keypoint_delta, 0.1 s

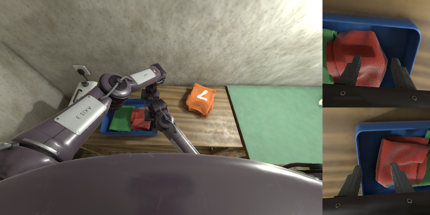R -51 671 293, -17 98 13, -98 -15 -9, 48. L -83 704 427, -17 98 -11, 99 16 -3, 50. Base. Head 0 60. Camera 779, 0 87 50, 100 0 0

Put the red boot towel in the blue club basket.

R487511502499500495499499502 L501500505497500497497499497 B500500500 E500500
